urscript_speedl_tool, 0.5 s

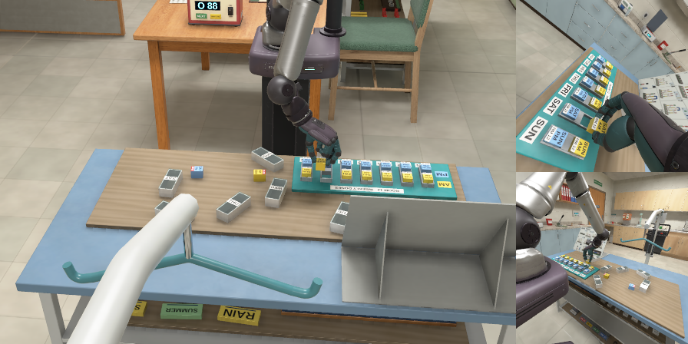R 172 943 1495, -1 100 -1, 99 1 -17, 21, tips 15 28 125, 24 64 126, 6 65 125, -10 43 56, -22 41 51. Base. Camera 1037, 0 55 83, 100 0 0

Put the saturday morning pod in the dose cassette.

speedl(in_tool([0.007, 0.018, 0.025, -0.01, 0.01, -0.07]), a=5)
rq_move(238)
set_thumb([0.000, 0.000, 0.000])
set_index([0.000, 0.000, 0.000])
set_middle([0.000, 0.000, 0.000])
set_ring([0.000, 0.000, 0.000])
set_little([0.000, 0.000, 0.000])
set_base([0.000, 0.000, 0.000])
